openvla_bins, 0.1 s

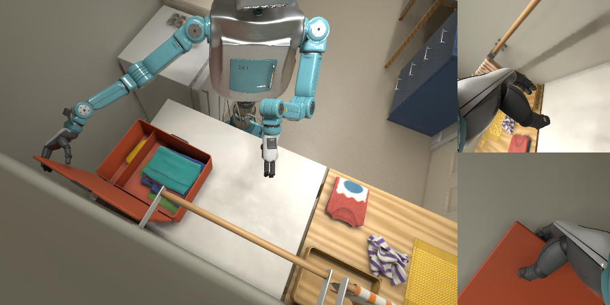R -612 43 912, 28 90 -34, -95 32 5, 64, tips 15 7 125, 21 86 125, 4 86 125. L 140 47 969, 0 56 83, -8 -82 56, 65, tips 15 -7 124, 21 -87 125, 4 -87 125. Base. Camera 1278, 2 -41 -91

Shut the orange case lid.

130 126 129 126 123 129 155 128 132 128 128 124 128 128 124 128 128 128 128 128 128 128 173 128 128 128 128 128 128 128 128 128 128 128 128
